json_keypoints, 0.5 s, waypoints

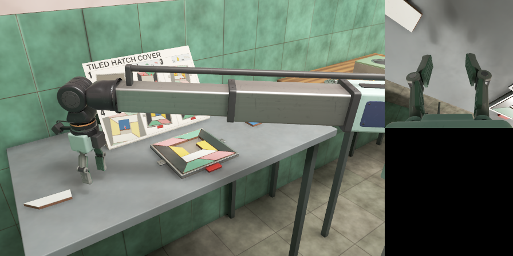R 791 -563 895, 0 0 -100, -81 -59 0, 52. Base. Camera 930 160 1384, -47 -75 -47, -84 55 -3
{"arm": {"points": [791.4, -563.2, 1014.8, 820.1, -541.6, 894.7, 761.8, -584.2, 894.8]}, "base": [0.0, 0.0, 0.000]}

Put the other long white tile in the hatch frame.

{"arm": {"points": [906.8, -576.3, 995.7, 911.0, -540.1, 875.8, 903.6, -612.0, 875.6]}}
